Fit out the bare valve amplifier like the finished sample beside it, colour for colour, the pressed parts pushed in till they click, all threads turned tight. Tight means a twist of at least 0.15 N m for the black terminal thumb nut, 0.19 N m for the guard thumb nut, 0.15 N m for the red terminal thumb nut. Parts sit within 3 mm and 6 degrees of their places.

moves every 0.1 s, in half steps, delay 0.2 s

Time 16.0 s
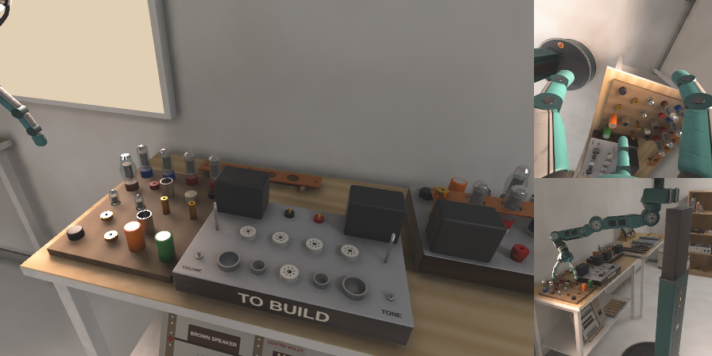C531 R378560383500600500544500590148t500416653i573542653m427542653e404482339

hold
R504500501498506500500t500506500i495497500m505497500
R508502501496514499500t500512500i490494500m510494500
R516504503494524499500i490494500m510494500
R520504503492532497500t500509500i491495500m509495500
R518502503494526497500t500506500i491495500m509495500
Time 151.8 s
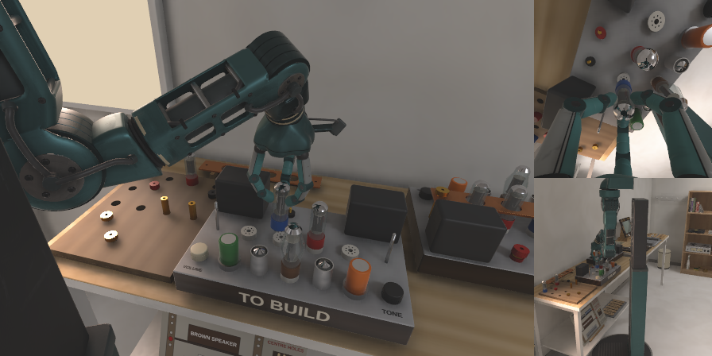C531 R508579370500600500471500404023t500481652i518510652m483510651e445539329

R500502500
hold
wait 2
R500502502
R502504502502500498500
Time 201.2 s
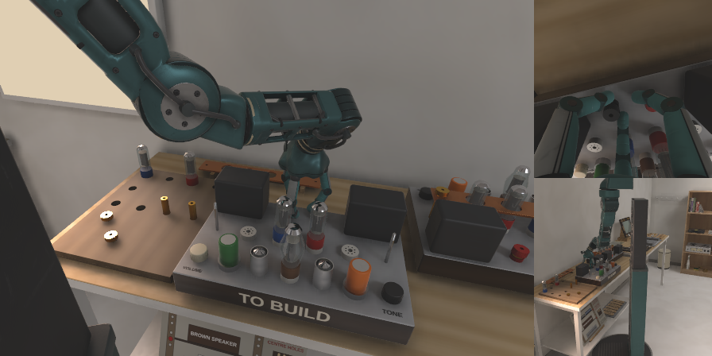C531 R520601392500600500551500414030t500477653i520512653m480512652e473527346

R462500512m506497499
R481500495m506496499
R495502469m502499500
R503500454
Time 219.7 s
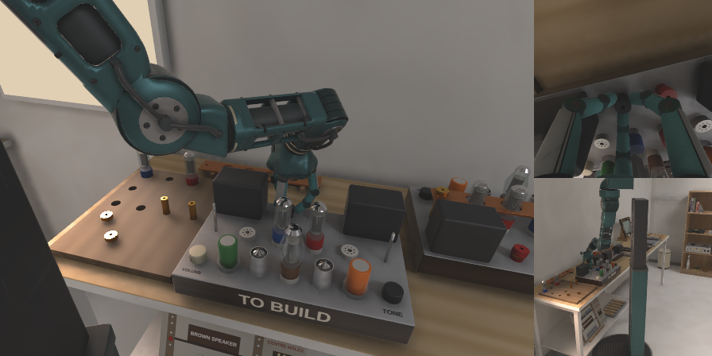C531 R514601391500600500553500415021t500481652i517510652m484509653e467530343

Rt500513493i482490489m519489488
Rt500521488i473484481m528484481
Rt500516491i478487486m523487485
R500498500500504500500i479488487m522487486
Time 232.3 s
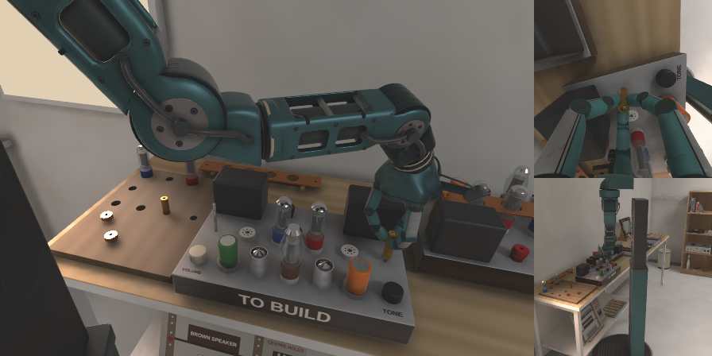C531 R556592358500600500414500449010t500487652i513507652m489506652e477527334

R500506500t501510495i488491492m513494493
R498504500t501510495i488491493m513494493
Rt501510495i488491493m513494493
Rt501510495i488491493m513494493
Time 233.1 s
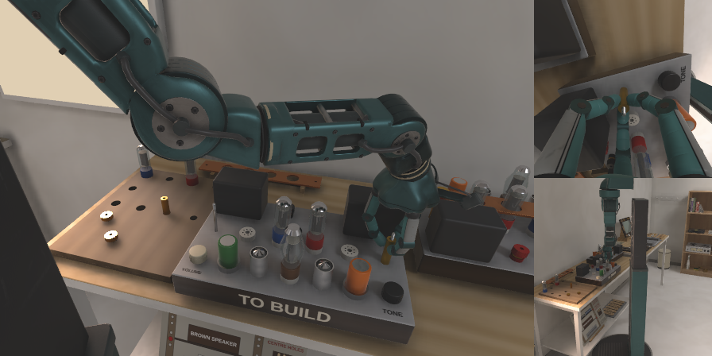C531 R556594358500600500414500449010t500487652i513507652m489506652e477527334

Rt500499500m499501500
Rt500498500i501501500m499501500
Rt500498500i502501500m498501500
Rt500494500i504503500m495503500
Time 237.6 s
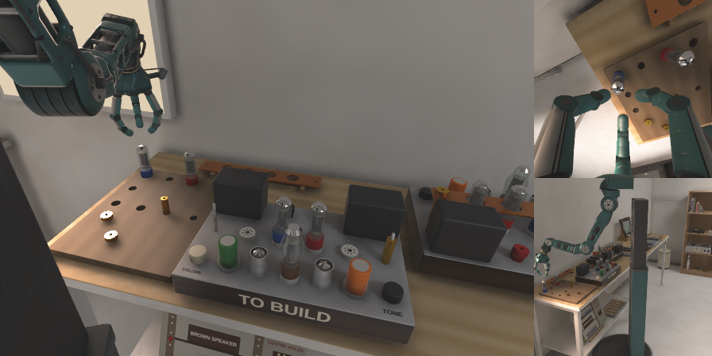C531 R419581448501600500536499407042t500471652i526515652m475515652e430529365

R500510502
hold
R500500500500500500500
hold
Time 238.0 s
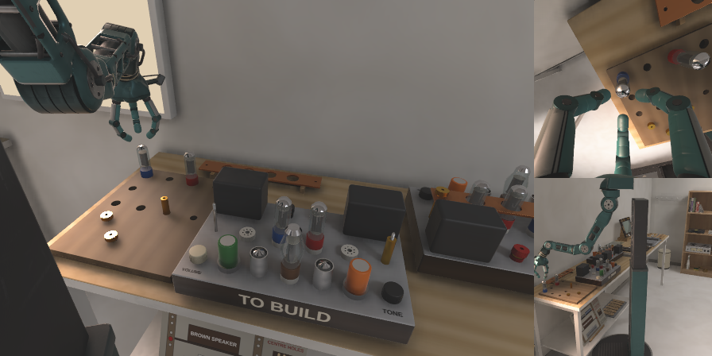C531 R418584448500600500537500407042t500471652i526515652m475515652e429529366

hold
R500508500
R500518502
R500536502
R500548502
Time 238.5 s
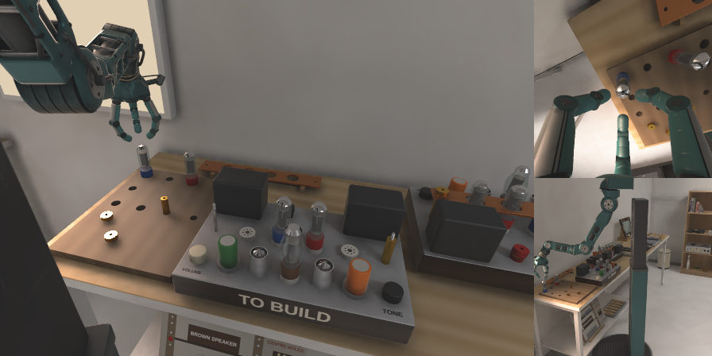C531 R418585448500600500537500407042t500471652i526515652m475515652e429529366

R500550500
R500542500t500503500i499499500m502499500
R500530500t500505500i497498500m504497500
R500518498
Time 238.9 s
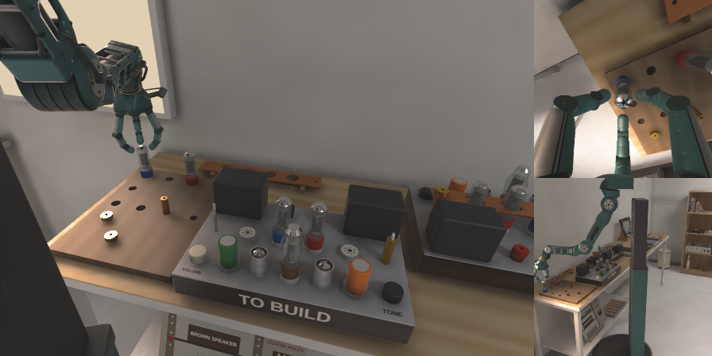C531 R418594449500600500537500407042t500471652i526515652m475515652e429528367

R500508498t500505500i497498500m504497500
Rt500505500i497498500m504497500
Rt500505500i497498500m504497500
Rt500505500i497498500m504497500
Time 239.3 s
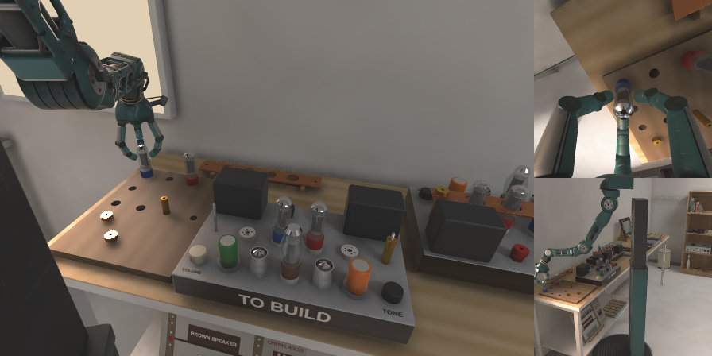C531 R418599449500600500537500407033t500476652i523513652m479512652e429528368

Rt500505500i497498501m505497500
R500500500t500501499i499500500m502499499
Rt500508496i490494495m511494494
Rt500516491i480488488m521488487
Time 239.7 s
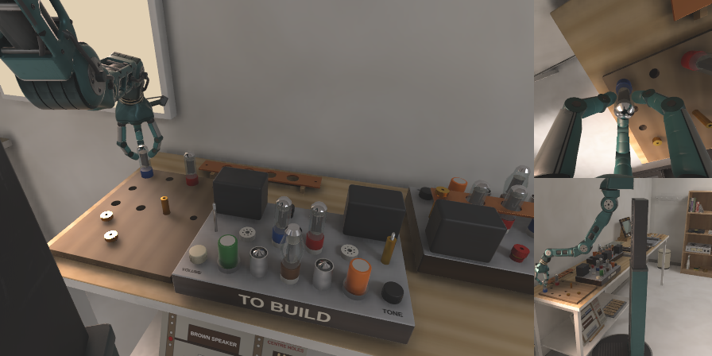C531 R417599449500600500537500407026t500480653i520512653m482510653e429528368

Rt500521488i474485483m527485482
R500490500t500520489i475486484m526485483
R500476500
R507456495t500517492i478488488m523487486
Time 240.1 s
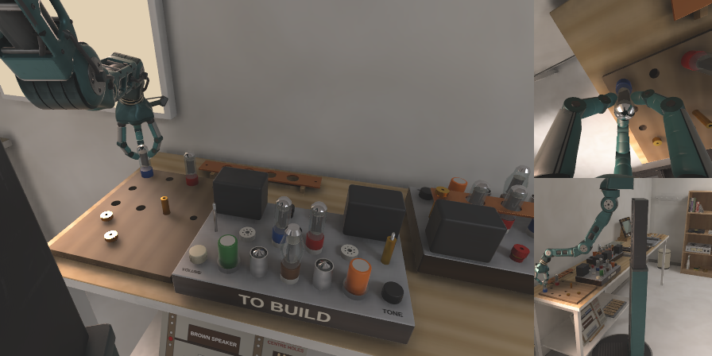C531 R417599449500600500537500407022t500482651i519511651m483510652e429528368

R518440487t500513494i483490491m518490490
R539434474500502500500
R559434461t500515493i480489489m521488488
R575440451498504500500t500517491i478487487m523487485
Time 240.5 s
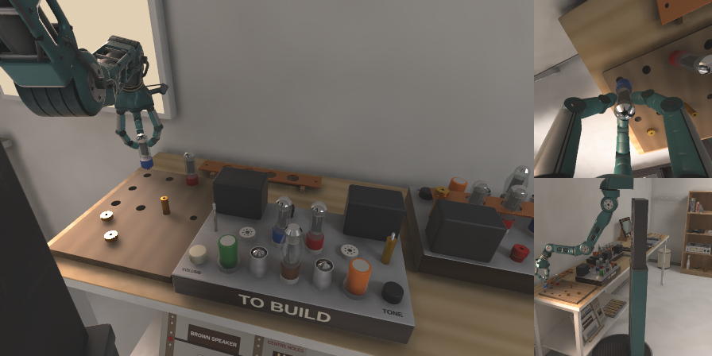C531 R420588447500600501537500407023t500482651i519511651m483510652e430529365

R581448446t500519490i475486485m526485483
R586454445498504500500
R587456447
R591460450500502500500
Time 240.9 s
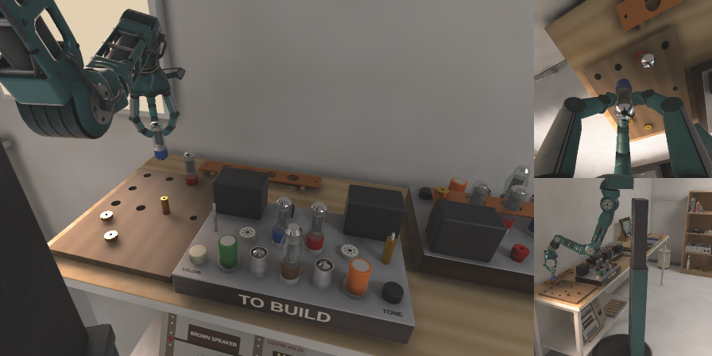C531 R436576436500600500535500406022t500482651i519511651m483510652e435533356

R593462452500502500500
R595464452498504500500
R595466452
R597468453498504498500
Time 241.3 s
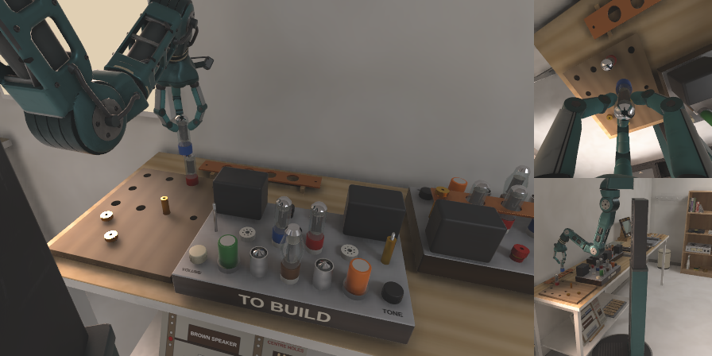C531 R455567425500600501533501406022t500482651i519511651m483510652e441535350

R597468453
R595472450498502500500
R594478446498504500500
R594486444t500516492i478488487m523487486
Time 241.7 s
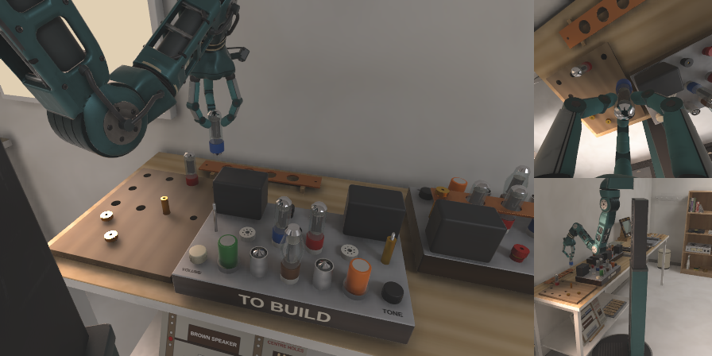C531 R476560414500600501531500405022t500482651i519511651m483510652e448535349

R592490442500504500500t500514494i481490490m520489489
R593494440t500513495i483490491m518490490
R593496438498504500500t500513494m519490490
R591498437m519490490
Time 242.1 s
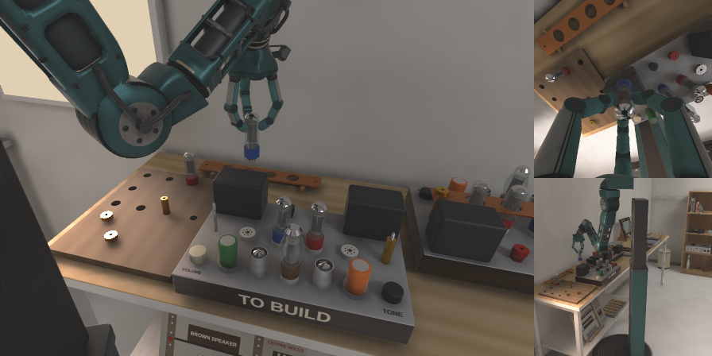C531 R496557401500600501528501404023t500482652i519511651m483510652e457533347

R591498437500504498500
R589502437
R589504437
R588508433498502500500
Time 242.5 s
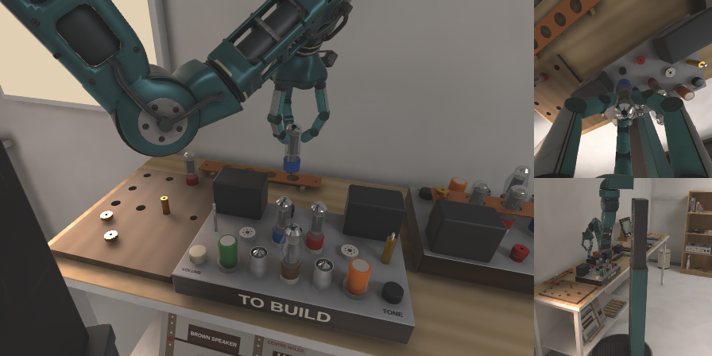C531 R515557387500600501525501403023t500482652i519511651m483510652e467530343

R580518432498504500500t500514493i481490490m520489488
R565534433t500516492i479488488m523488486
R548550439500502498500t500518491i476487486m525486484
R530560450t500519490i475486485m526486483
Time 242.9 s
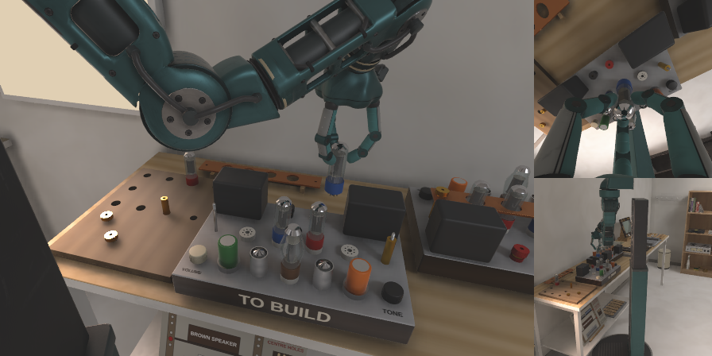C531 R533560373499600500524500403023t500482652i519511651m483510652e478526338

R518566462i475486485m526486483
R510560477i475486485m526486483
R506548487498502500500
R503532494
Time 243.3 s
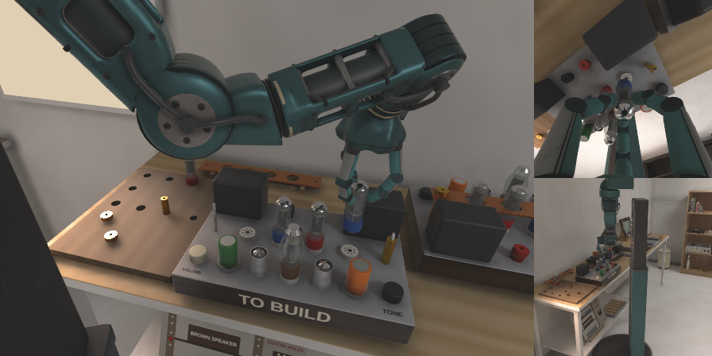C531 R539574363500600500523501403022t500482652i519511651m483510652e480525333

R500520498t500517492i477488487m524487486
R500508500500500498500t500513494i482491491m519490490
Rm519490490
Rm519490490
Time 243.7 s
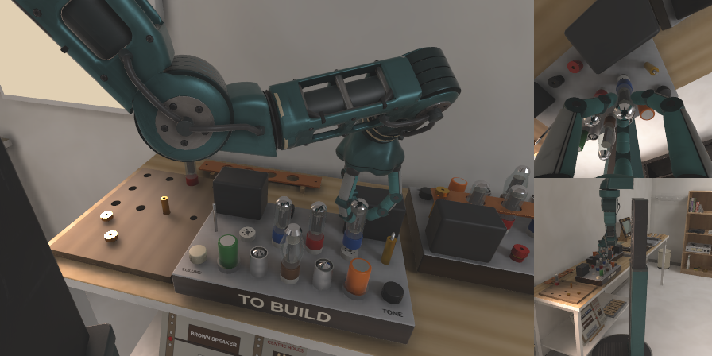C531 R540580362500600500523500403022t500482652i519511651m483510652e479526332

Rm519490490
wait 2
R500504502502500502500
R500510502i482491490m519490489
R500514500
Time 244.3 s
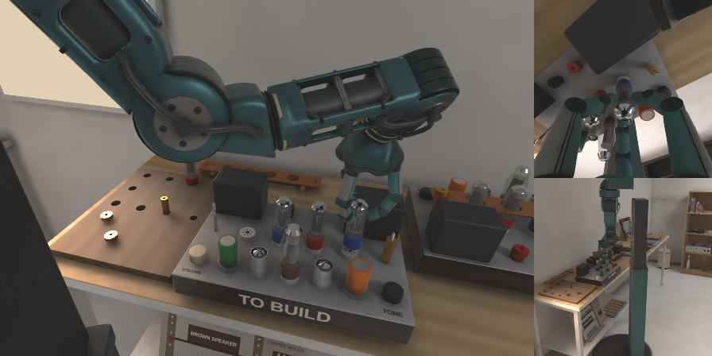C531 R540580362500600500523500403023t500482652i519511651m483510652e479526332

R500514500
R500514500
R500514500
R498518500t500515493i479489489m521489488
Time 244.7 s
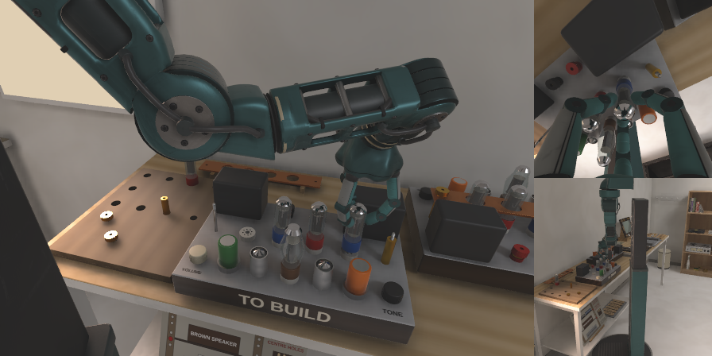C531 R540583362499600501522501403023t500482652i519511651m483510652e479526332

R498522500t500517491i477488487m524488486
R498526500t500519490i475487485m526486484
R498528500i475487485m526487484
R498526500t500519490
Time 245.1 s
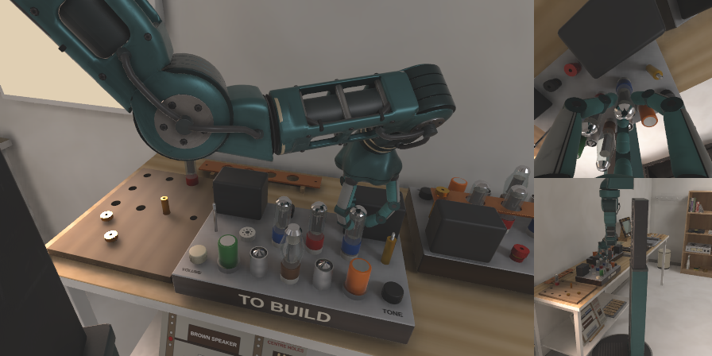C531 R540584362500600501523501403022t500482652i519511651m483510652e480525332

R498520500i476486486
hold
hold
R498516500t500510495i487493494m514492493
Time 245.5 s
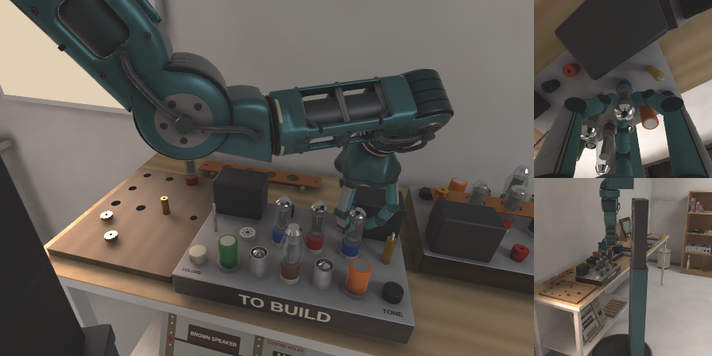C531 R540585362500600501523501403022t500483651i519511651m483510651e480525332

R498510500t500501500i499500500m501500500
R498506500t500499500i501500500m499500500
R498502500t500499500i501501500m499501500
Rt500498500i501501500m499501500
R498500498t500497500i502501500m498501500
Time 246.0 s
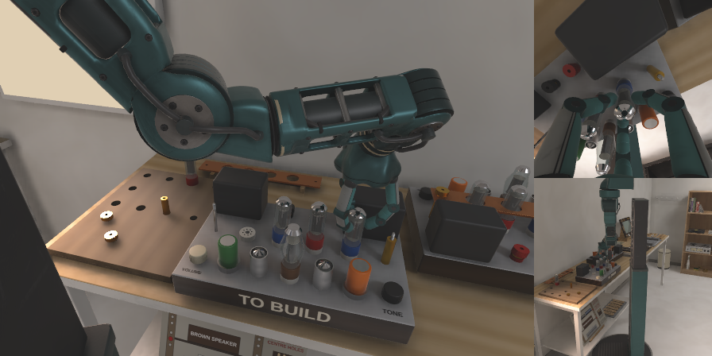C531 R540585362500600501523501403025t500481652i520512651m482510652e480526332

Rt500493500i505503500m495503500
Rt500493500i505503500
Ri504502501
R502498500t500498501i500500501
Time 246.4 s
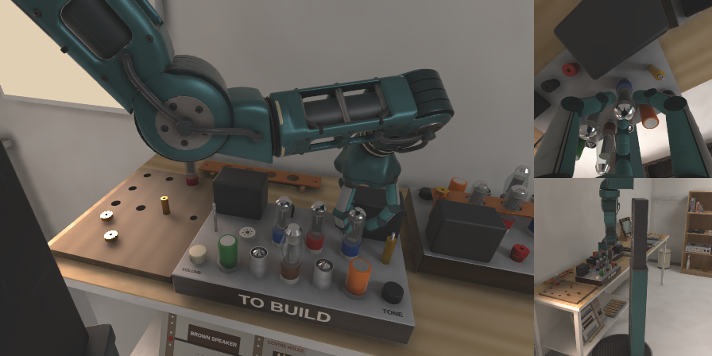C531 R540585362499600501523501403031t500478652i522513651m480512652e479526332

R500490500
R500476500
R500456500
R498440502t500503499i498499500m501499500
